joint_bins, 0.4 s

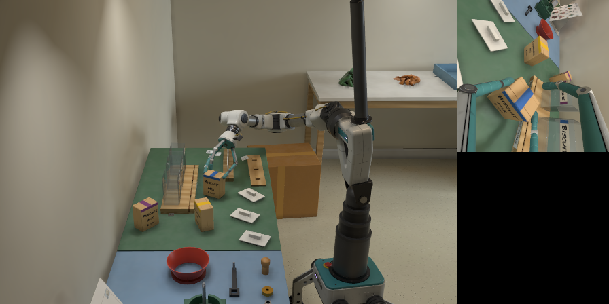R joints 57 55 -39 107 -94 56 -137, 644 -83 127, 49 66 -56, 86 -29 41, 76, tips 0 -52 199, 26 15 197, -43 29 199. Torso joints 240. Base. Camera 860 1881 1156, -13 -89 -43, -99 14 0

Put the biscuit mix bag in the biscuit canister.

176 116 120 132 92 174 207 86 128 128 128 128 128 128 128 128 128 128 128 128 128
